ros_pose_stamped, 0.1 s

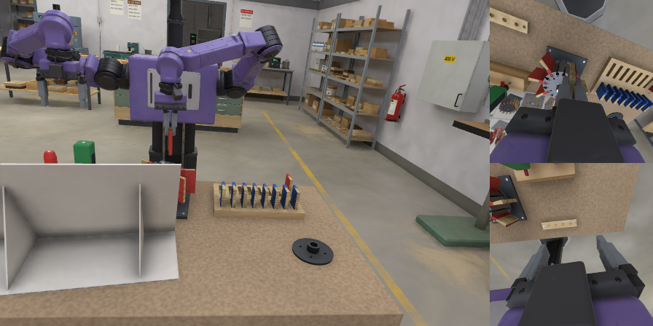R 369 -318 289, 0 0 -100, 0 -100 0, 94. L 399 -6 225, 0 1 -100, -6 100 1, 11. Base. Camera 1401 19 515, -91 21 -36, 18 98 10
right_pose: {position: {x: 0.3695, y: -0.3184, z: 0.2886}, orientation: {x: -1.000, y: -0.001, z: -0.001, w: 0.000}}
right_gripper: {position: 0.0940}
left_pose: {position: {x: 0.3991, y: -0.0058, z: 0.2250}, orientation: {x: 0.030, y: -1.000, z: -0.005, w: 0.000}}
left_gripper: {position: 0.0110}
base: {forward: 0.0000, left: 0.0000, turn_left: 0.000}

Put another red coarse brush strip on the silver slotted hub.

right_pose: {position: {x: 0.3696, y: -0.3177, z: 0.2891}, orientation: {x: -1.000, y: -0.001, z: -0.001, w: 0.000}}
left_pose: {position: {x: 0.3972, y: -0.0191, z: 0.2069}, orientation: {x: -0.024, y: -1.000, z: 0.000, w: -0.001}}
left_gripper: {position: 0.0000}
base: {forward: 0.0000, left: -0.0001, turn_left: 0.000}
